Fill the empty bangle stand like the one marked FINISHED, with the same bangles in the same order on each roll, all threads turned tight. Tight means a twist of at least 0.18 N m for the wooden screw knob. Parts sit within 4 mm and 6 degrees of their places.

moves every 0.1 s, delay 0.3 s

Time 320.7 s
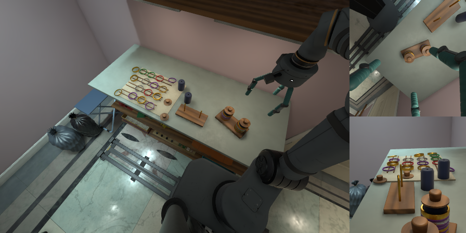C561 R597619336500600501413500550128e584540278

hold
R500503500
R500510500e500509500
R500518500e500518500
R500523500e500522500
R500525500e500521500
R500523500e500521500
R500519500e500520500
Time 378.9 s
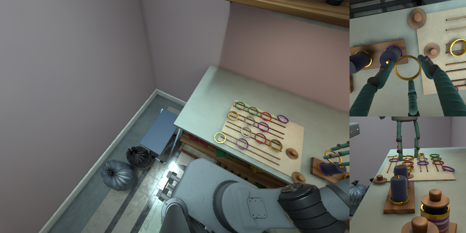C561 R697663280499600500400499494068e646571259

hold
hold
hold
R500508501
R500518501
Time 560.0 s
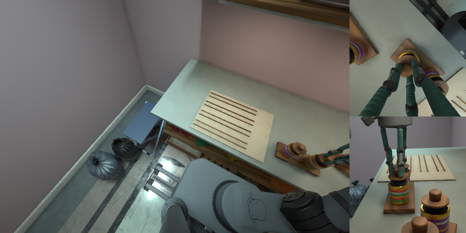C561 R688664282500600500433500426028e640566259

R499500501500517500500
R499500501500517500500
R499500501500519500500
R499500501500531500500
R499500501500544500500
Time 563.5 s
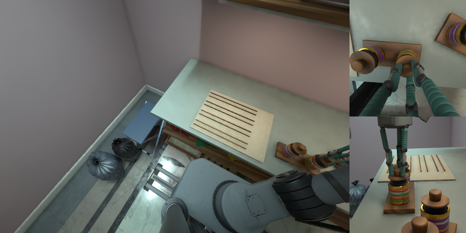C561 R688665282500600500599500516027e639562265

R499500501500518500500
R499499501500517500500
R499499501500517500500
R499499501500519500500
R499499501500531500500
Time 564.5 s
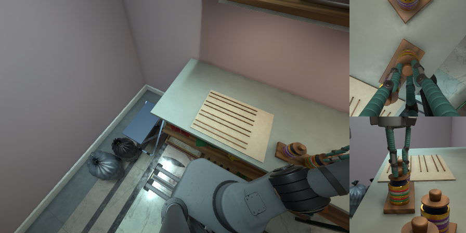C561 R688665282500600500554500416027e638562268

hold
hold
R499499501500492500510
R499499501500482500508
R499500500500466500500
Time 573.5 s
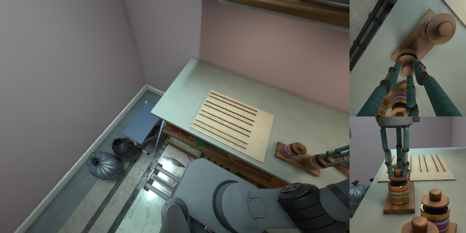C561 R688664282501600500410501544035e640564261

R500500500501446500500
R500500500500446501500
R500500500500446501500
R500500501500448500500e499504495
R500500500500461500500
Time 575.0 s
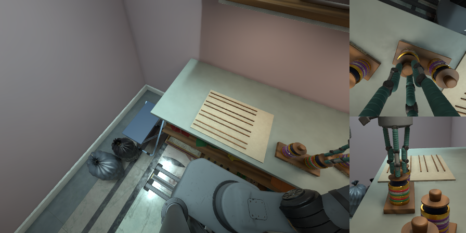C561 R688665282500600500406500466027e640565260

R499500501500552500500
R499500501500551500500
R499500501500551500500
R499500501500552500500
R499500501500552500500
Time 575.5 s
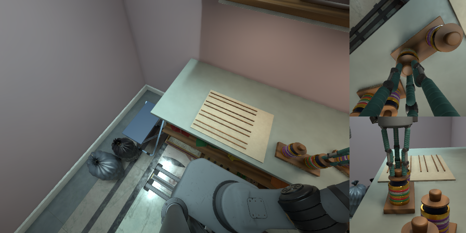C561 R688665282500600500414500550027e640564261

R499500501500551500500e500500500
R499500501500551500500
R499500501500551500500
R499500501500551500500
R499500501500552500500
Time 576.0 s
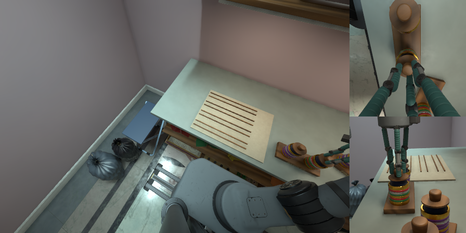C561 R688665282500600500503500600027e640564262

R499500501500552500500
R499500501499552500500
R499500501499551500500
R499500501500551499500
R499500501500551499500
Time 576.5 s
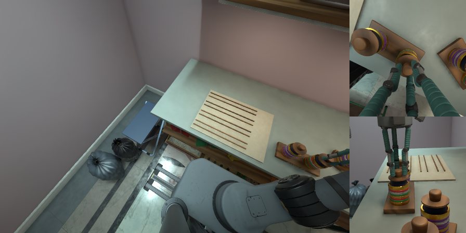C561 R688665282500600500579500561027e640563263

R499500501499552500500
R499499501499552500500
R499499501500552500500e500500501
R499499501500551500500
R499500501500551500500
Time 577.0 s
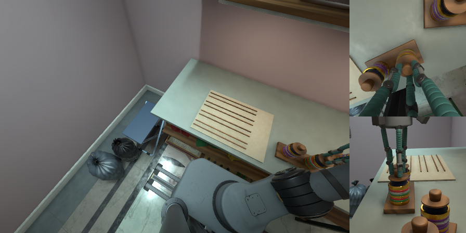C561 R688665282500600500595500469027e639562266

R499500501500547500500
R499499501500530500500
R499499501500511500500
hold
hold
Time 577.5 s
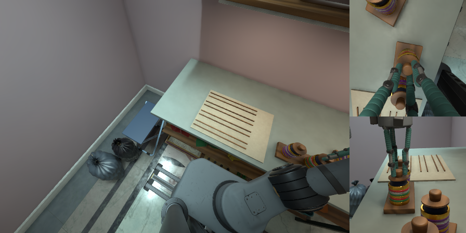C561 R688665282500600500534500406027e639562267

R499499501500492500510
R499499501500482500508
R499499501500466500500
R500500500500454500500
R501501499500448500500
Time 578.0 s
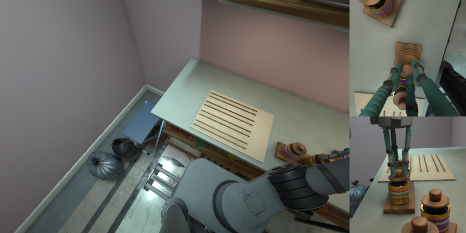C561 R687665282500600500537500407030e638562268

R500500499500447500500
R500500500500448501500
R500500500500448501500
R500500500501448500500
R500500499501448500500
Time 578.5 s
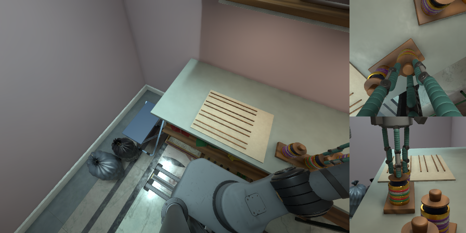C561 R688665282500600499598500480035e639562266

R500500500500448501500
R500500500500448501500e502503493
R501500500501448500500
R500500499501448500500
R500500500500448500500
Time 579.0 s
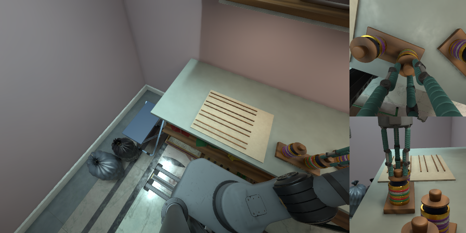C561 R687665282500600499577501563035e639563265

R500500501500448500500
R500500500500448501500
R500500499500448501500
R500500500501448501500
R500500500501448501500
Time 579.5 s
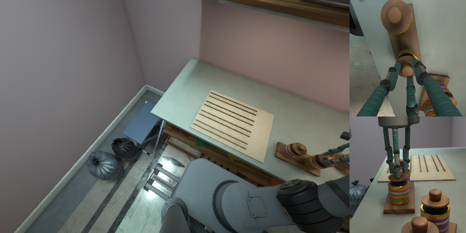C561 R687665282500600500489500599035e639563262

R500500500500448500500
R500500500500447500500
R500500500500447500500
R500500500500448500500
R500500500500448500500
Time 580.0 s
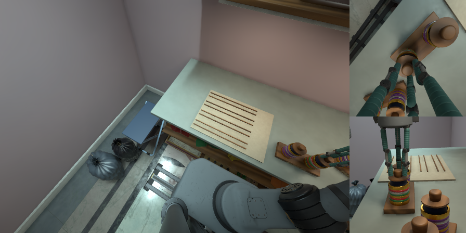C561 R687665282500600500411500545035e640564261

R500500500500448501500
R500500500500448501500e501505495
R500500500500448500500
R500500499501448500500
R500500500501450500500
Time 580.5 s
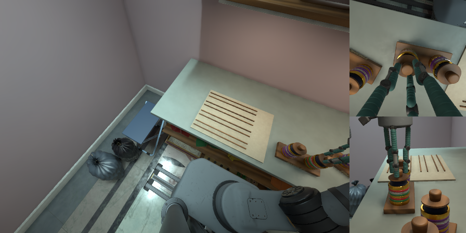C561 R688665282500600500413500450035e640565260

R500500501500461500500
R500500500500477500485
R500500500500496500500
R500500500500514500500
R500500500500532500500
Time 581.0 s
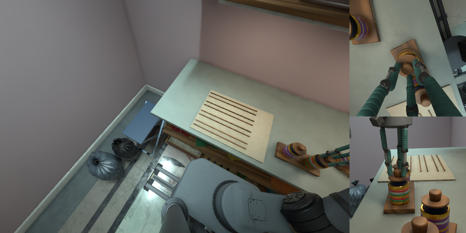C561 R687665282500600500480500402035e640566258

R499500501500546500500
R499500501500551500500
R499500501500552500500
R499500501500552500500
R499500501500552500500
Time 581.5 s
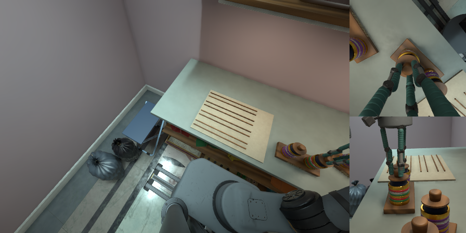C561 R688665282500600500436500423027e640566259

R499500501500552500500
R499500501500552500500e500501500
R499500501500552500500
R499500501500553500500
R499500501500552500500
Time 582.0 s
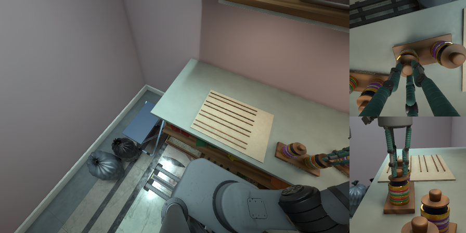C561 R688665282500600500401500511027e640565260

R499500501500552500500
R499500501500552500500
R499500501500552500500
R499500501500552500500
R499500501499552500500
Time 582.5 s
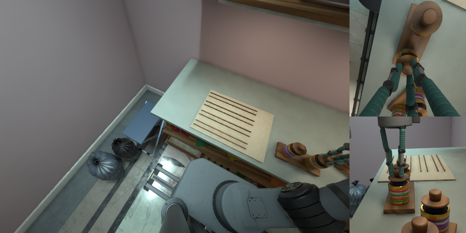C561 R688665282500600500455500589027e640564261

R499500501499552500500
R499500501500552500500
R499500501500552499500
R499500501499552499500e499499501
R499500501499552500500
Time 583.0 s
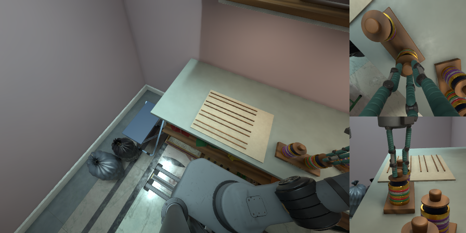C561 R688665282500600500549500587027e640563263

R499500501500552500500
R500500500500496500500
hold
hold
hold
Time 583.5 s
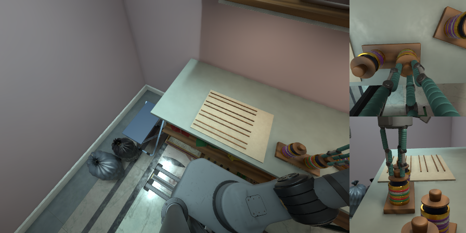C561 R688665282500600500596500529028e640563264

R500499500500499500500
R500499500500499500490
hold
hold
R500499500500501500500
R500499500500503500500
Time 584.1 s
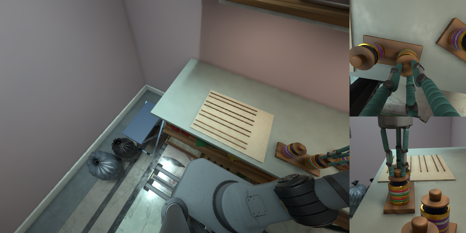C561 R688665282500600500592500539027e640563264

R500499500500504500500
R500499500500505500500
hold
hold
hold
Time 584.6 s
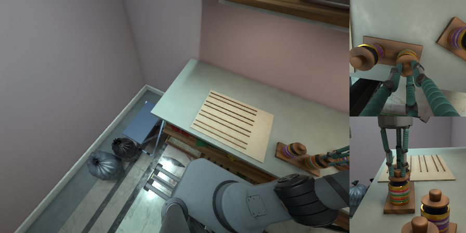C561 R688665282500600499593500537027e640563264

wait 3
R500498500
hold
hold
R500498500500502500500
R500498500500503500500
hold
hold
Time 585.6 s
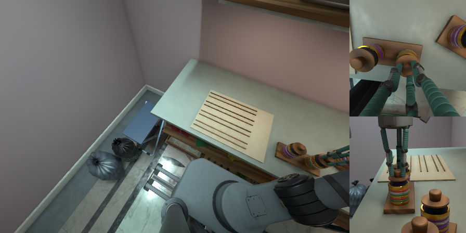C561 R688665282500600499594500534027e640563264

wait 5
R500497500500502499500
R500497500500504499500
R500497500500505500500
R500497500500505500500
hold
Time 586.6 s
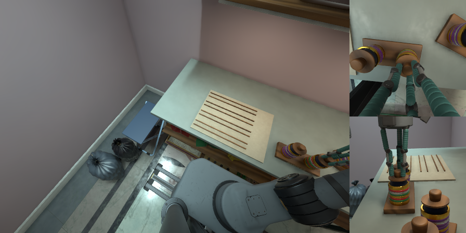C561 R688665282500600499595500532027e639563264

hold
R500498500500502500500
R500498500500504500500
R500498500500504500500
R500498500500504499500
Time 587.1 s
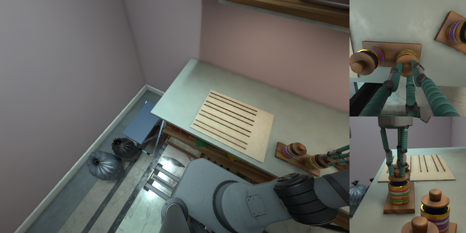C561 R688665282500600499596500527027e639563264

hold
hold
R499498500500501500540
R499498500500501500540
R499499500500500500540
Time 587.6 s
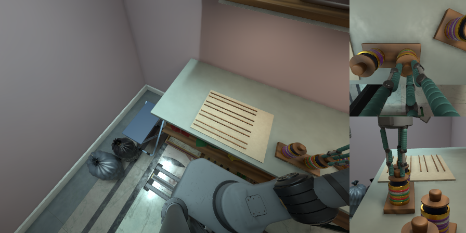C561 R688665282500600500598500522027e639563264

R500500500500500501540
R500501500500500501534
hold
hold
hold
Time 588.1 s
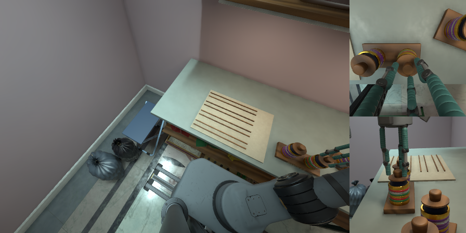C561 R688664282500600500598500521051e639563264

hold
R500504500
R500508500
R500510500
R500509500
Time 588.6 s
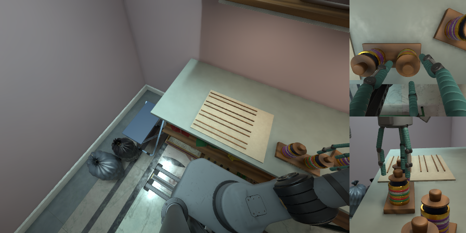C561 R688665282500600500598500521076e640563264

R499505500
hold
hold
R500500500500500500480
hold
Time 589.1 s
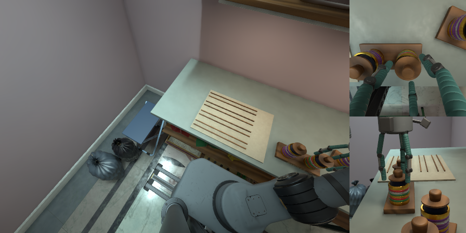C561 R688669282500600500598500521076e641564265

hold
hold
R500500500
hold
hold
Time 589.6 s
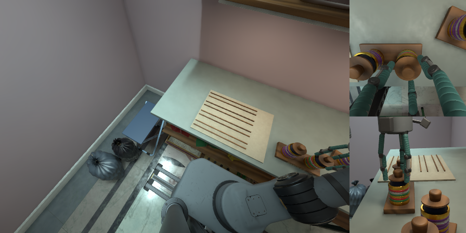C561 R688669282500600500598500521065e641564265

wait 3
R500502500
hold
hold
R500502500500501500500
R500502501500503500500
hold
hold
R500500500500500500500
